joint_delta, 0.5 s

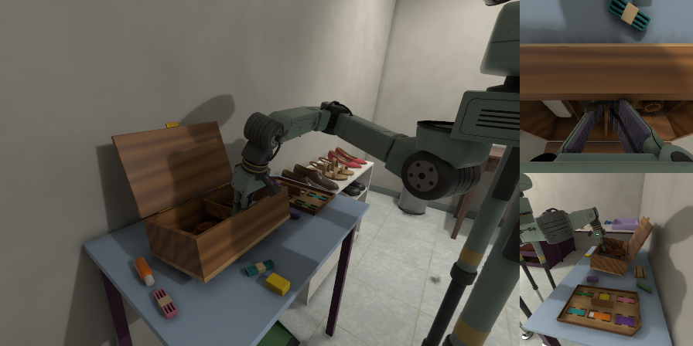R joints 29 100 -83 124 -94 91 -86, 619 222 112, 27 0 -96, -2 100 0, 5. Torso joints 616. Base. Camera 218 647 456, 58 -73 -36, -77 -63 3

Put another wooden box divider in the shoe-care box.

R500488477504476484503495 B500500500
